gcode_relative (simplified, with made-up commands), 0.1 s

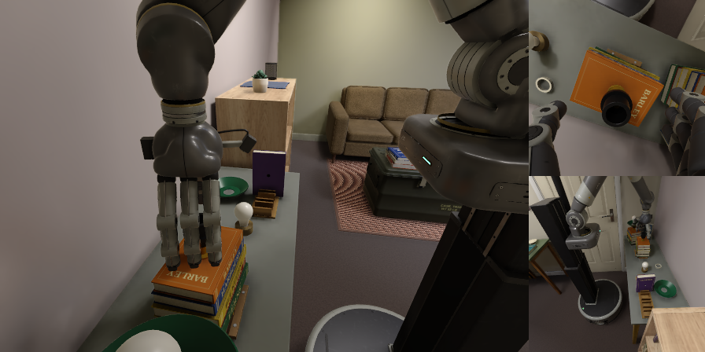R 553 200 237, 0 0 -100, -32 95 0, 143, tips 0 -85 177, 30 83 179, 0 82 179, -30 83 179. Base. Camera 385 532 510, 13 -88 -46, -99 -16 2

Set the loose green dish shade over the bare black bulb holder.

G91 G1 X1.4 Y-3.9 Z13.0 A-0.3 B-0.2 C-0.3 S126.7
M100 (thumb) 0.0 2.2 -0.1
M100 (index) 0.0 -4.1 -0.3
M100 (middle) 0.0 -4.5 -0.5
M100 (ring) 0.0 -4.1 -0.3
